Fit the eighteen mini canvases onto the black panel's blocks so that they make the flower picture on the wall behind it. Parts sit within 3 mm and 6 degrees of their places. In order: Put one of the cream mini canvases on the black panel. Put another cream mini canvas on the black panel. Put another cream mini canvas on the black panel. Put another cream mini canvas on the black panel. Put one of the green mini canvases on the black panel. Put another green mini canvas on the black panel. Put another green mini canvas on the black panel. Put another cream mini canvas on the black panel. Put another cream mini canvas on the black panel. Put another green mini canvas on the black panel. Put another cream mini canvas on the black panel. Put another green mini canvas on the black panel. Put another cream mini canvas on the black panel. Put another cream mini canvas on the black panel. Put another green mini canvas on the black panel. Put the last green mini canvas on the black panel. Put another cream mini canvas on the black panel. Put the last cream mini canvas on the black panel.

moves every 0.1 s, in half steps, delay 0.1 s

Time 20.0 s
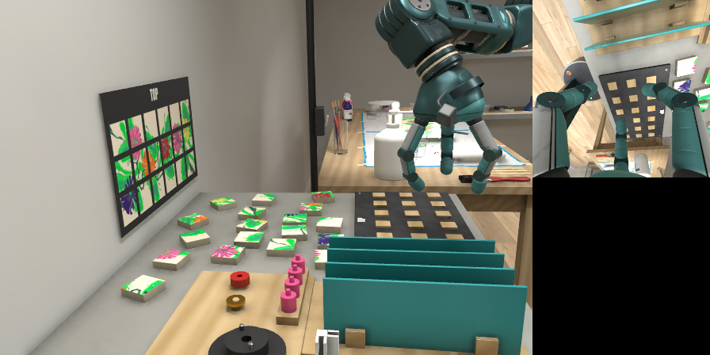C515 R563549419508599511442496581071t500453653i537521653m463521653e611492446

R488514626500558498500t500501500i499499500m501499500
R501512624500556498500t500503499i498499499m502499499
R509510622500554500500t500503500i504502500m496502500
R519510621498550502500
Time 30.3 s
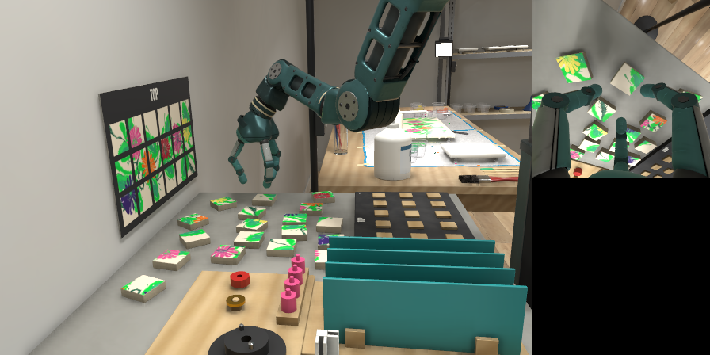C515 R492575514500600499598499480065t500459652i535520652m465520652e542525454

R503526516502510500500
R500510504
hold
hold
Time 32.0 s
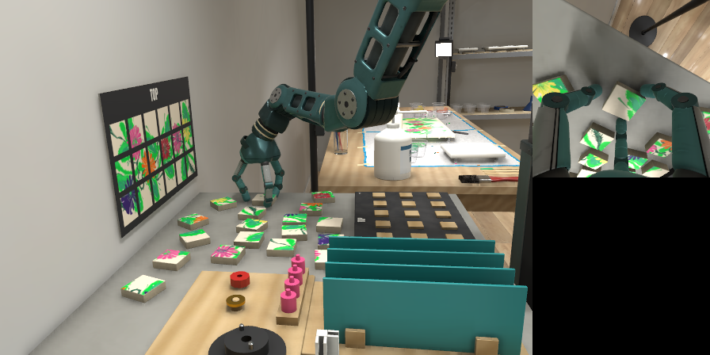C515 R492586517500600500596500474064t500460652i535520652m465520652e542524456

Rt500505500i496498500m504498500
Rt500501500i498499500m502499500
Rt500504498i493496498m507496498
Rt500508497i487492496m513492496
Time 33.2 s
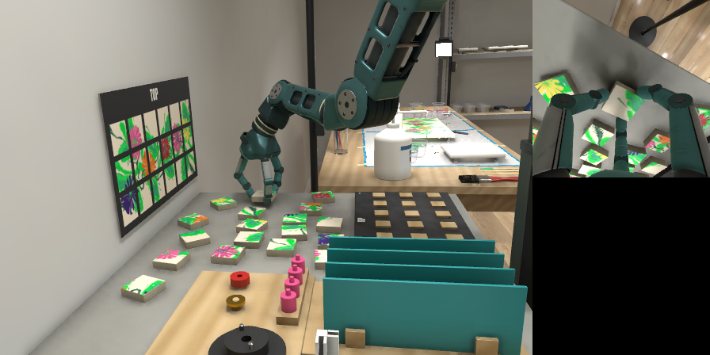C515 R493583517500600501596500474050t500472650i531518652m469518652e543525455

R568460459500498500500
R593474444500498500500
R609484433500496500500i484492494
R617492429498496500500i484492494
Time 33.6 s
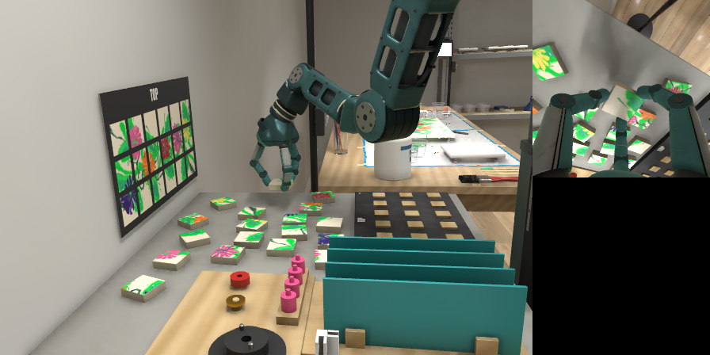C515 R506575509500600501597501475050t500472650i531518652m469518652e551530445

R619496427498496500500m516492495
R617500427498496498500i484492495m516492495
R617506427498496498500i484492495m516492495
R613510431498496498500i484492495m516492495
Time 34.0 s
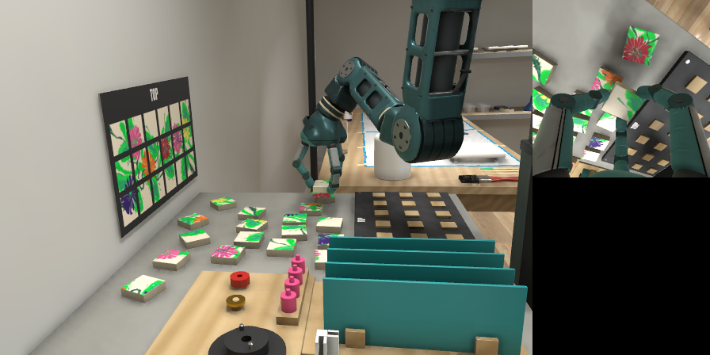C515 R530573494499600501598501478050t500472650i531518652m469518652e561535427

R601516438498496498500i484492495m516492495
R578516451i484492494m516492494
R553514468500498498500i484492494m516492494
R529510483i484492495m516492495
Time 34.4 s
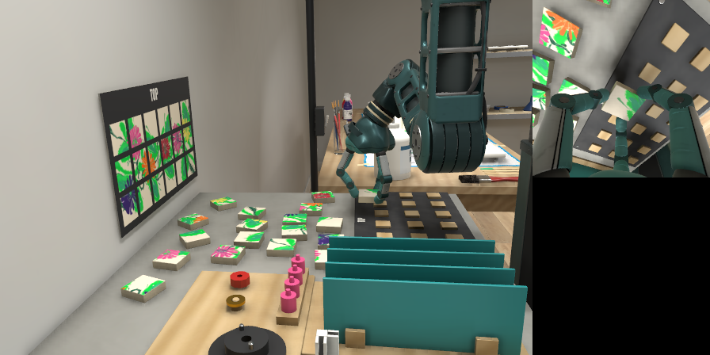C515 R551576480499600501598501481050t500472650i531518652m469518652e563535413

R512506495i484492495m516492495
Ri484492495m516492495
Ri483493495m517492495
Ri483493494m517493494
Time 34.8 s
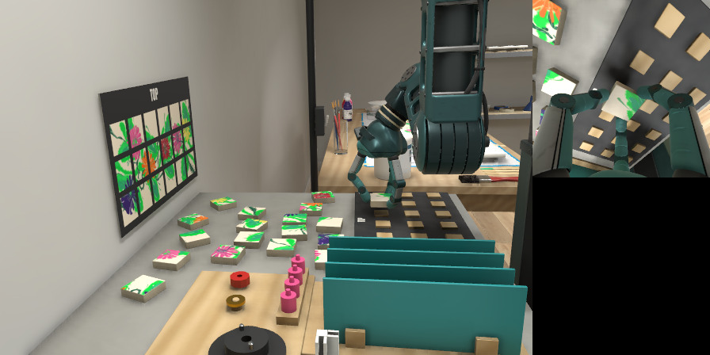C515 R555577478500600501598501481050t500472650i531518652m469518652e562535411

Ri483493494m517493494
Ri483493494m517493494
R498506500i483493494m517493494
R498516502i483493495m517493495
R498522502i483493495m517493495
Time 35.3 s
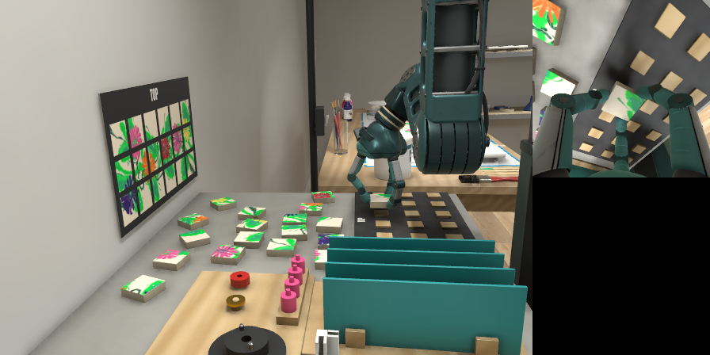C515 R555578478500600501598500481050t500472650i531518652m469518652e562535411

R500522500i483493494m517493494
R500518500i483493494m517493494
R500514500i483493494m517493494
R500510502i483493494m517493494
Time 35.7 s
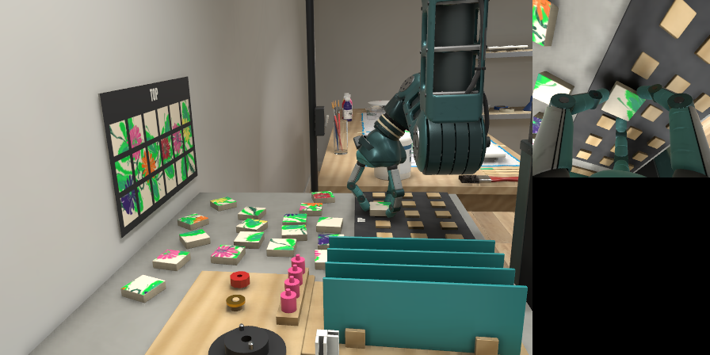C515 R555582479500600501598500481050t500472650i531518652m469518652e562535410

R500506502i483493494m517493494
R500502500i483493494m517493494
Ri483494495m517493495
R500500500i483494495m517493495
Ri483494494m517494494
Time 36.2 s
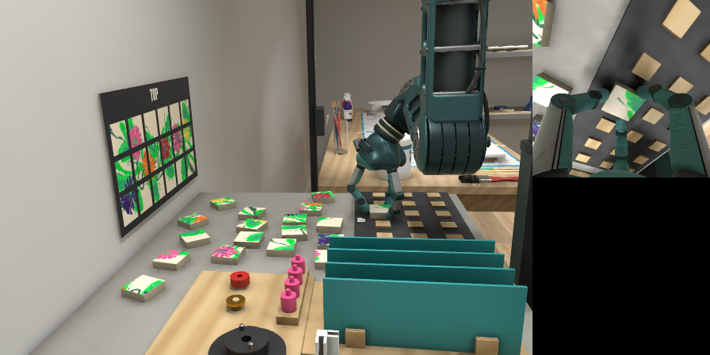C515 R555583479500600501598500481050t500471650i531518652m469518652e562535410

Ri483494494m517494494
Rt500503499i491497498m509497498
Rt500501500i500500501m500500501
R500498500t500499500i501500500m499500500
Rt500498500i501501500m499501500
R500492500t500497500i501501499m499501499
R500484500t500497500i502501500m498501500
R496474508500506500500t500496500i503502500m497502500
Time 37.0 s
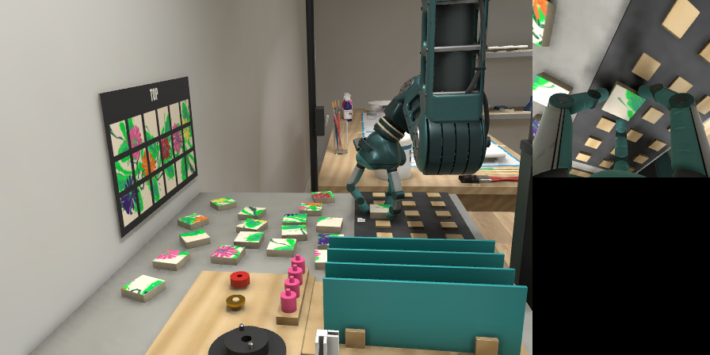C515 R555583479500600501598500481054t500469651i533519652m467519652e562535410

R487464519500512500500
R472462541498524500500t500495501i501500500m499501500
R455470566498540500500t500495501
R438486589500554502500t500495501
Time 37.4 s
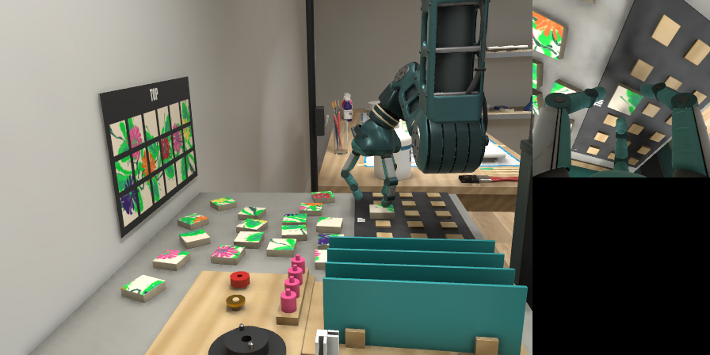C515 R552576483500600500596500472061t500465651i535520652m465520652e563535414

R427500605500564502500t500497501
R425514607500566500500t500498501
R432524599500560500500
R447526578502546500500
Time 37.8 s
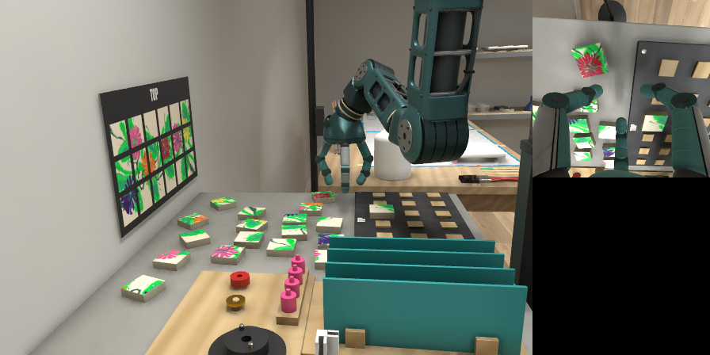C515 R538575504500600499575499434064t500460652i535520652m465520652e561535430

R464522550502532500500
R483514525502518500500
R496508510
R500504502
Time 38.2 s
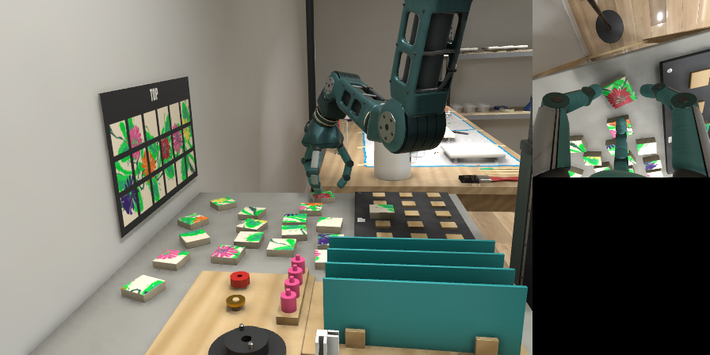C515 R529580516500600499556499417065t500459652i535520652m465520652e557533439

hold
hold
R500510500502502500500
R502520500
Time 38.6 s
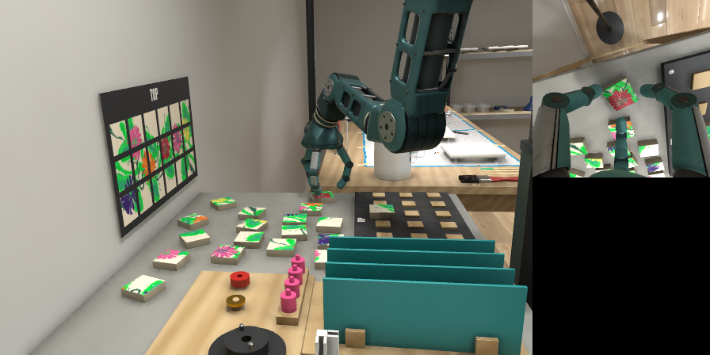C515 R529580516500600499555499417065t500459652i535520652m465520652e557533439

R502526500
R502524500
R500518500
R500512500
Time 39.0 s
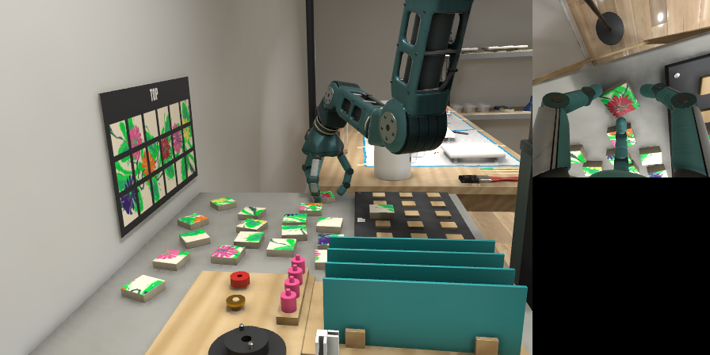C515 R530585517500600500555500416065t500459652i535520652m465520652e558533439

hold
hold
hold
Rt500505500i496498500m504498500
hold
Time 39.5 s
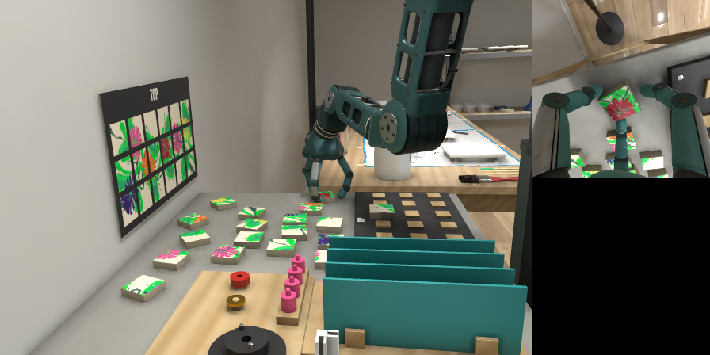C515 R530586517500600500555500416064t500460652i535520652m465520652e558533438

Rt500505500i496498500
Rt500501500i496498500m499500500
Ri499500500m500500501
Rt500505499i495497499m507496499
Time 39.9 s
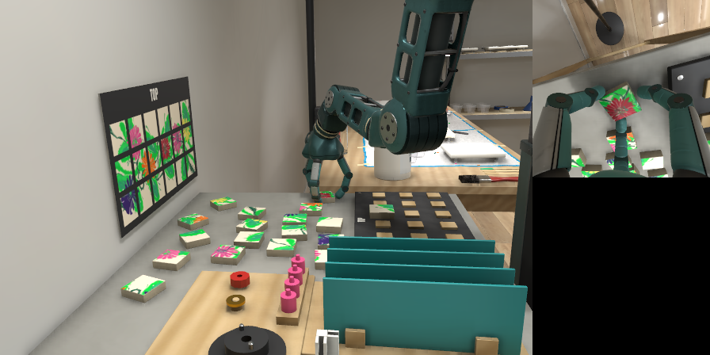C515 R530586517500600500555500416057t500464653i530517652m467519652e558533438

Rt500511497i489494496m514492496
Rt500514495i485491494m518490493
R500494500i489493496
R500484500t500513496
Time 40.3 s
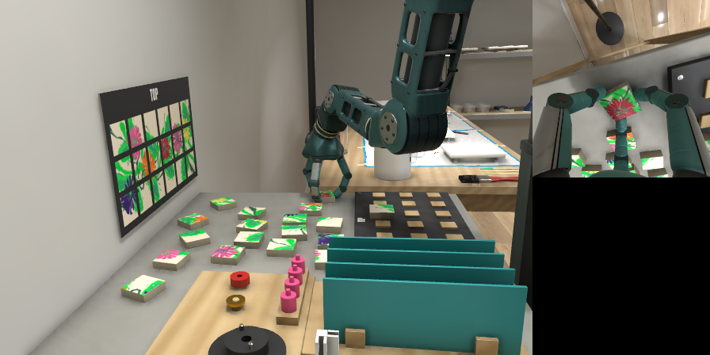C515 R530586517500600500555500416050t500465652i525514650m469518652e558533438

R506470494i491495497
R515456485500502500500
R533454467500506500500
R556462444500508500500
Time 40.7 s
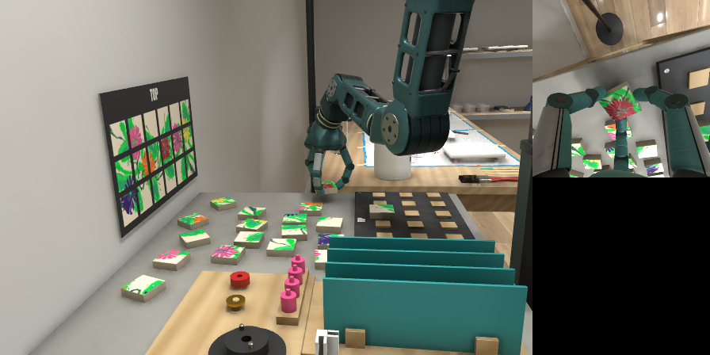C515 R532579514500600501554501416050t500465652i525514650m469518652e558533437

R577474425500512500500
R590484412498516500500
R596492406498518500500
R596500404498518498500
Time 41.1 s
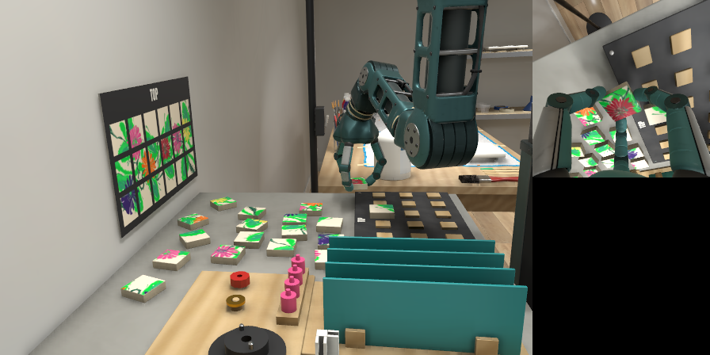C515 R549574498499600500545501411050t500465652i525514650m469518652e563535422

R592506412500516498500
R583512424500514498500m516489494
R567516439498512498500m516489494
R542514456498508500500m516489494
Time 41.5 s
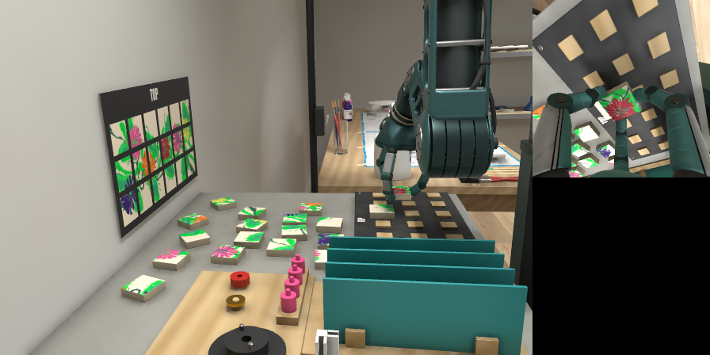C515 R567575480500600501535501406050t500465652i525514650m469518652e560533402

R523508475m516489494
R508504490m516489494
R502504498498500498500m515489494
Rm515489494
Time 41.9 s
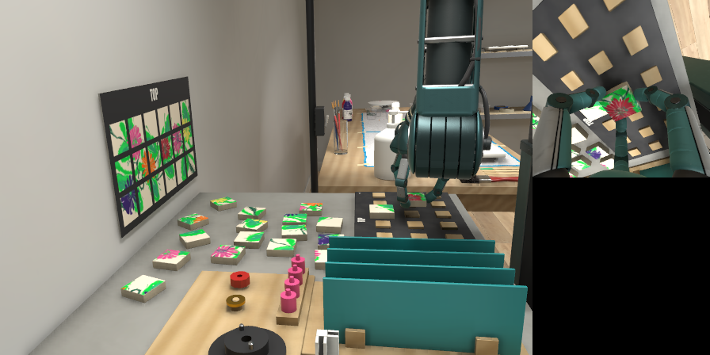C515 R571577475499600500532501405050t500465652i525514650m469518652e555532397

Rm515489494
Rm515489494
Rm515488494
R500506500m515488494
R502516502502500500500m515488494
R502522502m515488494
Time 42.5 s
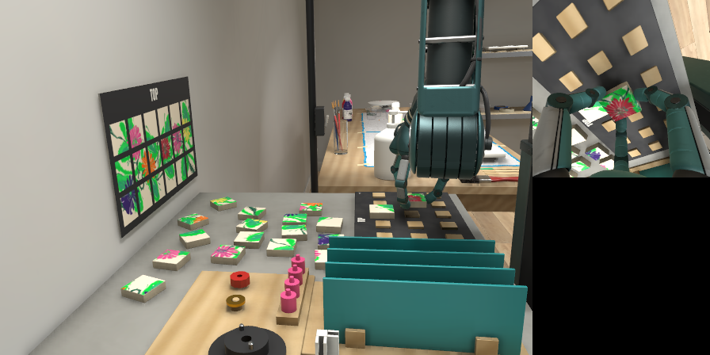C515 R571578475500600500532500405050t500465652i525514650m469518652e556532397

R500520502502498500500m515488494
R500516502m515488494
R500514500m515488494
R500510500m515488494
